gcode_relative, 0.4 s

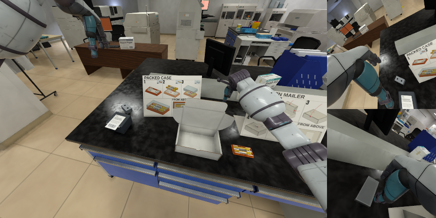R 846 -541 103, 1 0 -100, 75 -66 1, 38, tips 21 20 156, 24 100 158, 7 57 117. L 764 223 488, 0 0 -100, -100 0 0, 119, tips 22 14 152, 30 -130 154, 6 -130 154. Base. Camera 198 -7 622, 74 -6 -67, -9 -100 0

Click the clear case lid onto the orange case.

T1 G91 G1 X0.0 Y0.0 Z0.0 A0.0 B0.0 C0.0 S119.0
T1 M100 (thumb) 0.9 -18.7 -3.2
T1 M100 (index) 4.8 15.6 -3.0
T1 M100 (middle) -0.7 49.2 17.1
